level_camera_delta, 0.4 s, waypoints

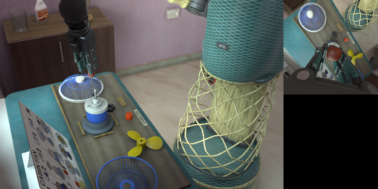R -181 582 961, 8 98 18, 90 1 -44, 29. Camera 864, 1 59 81, 100 -2 0

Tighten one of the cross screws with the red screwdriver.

R503502499500490500490
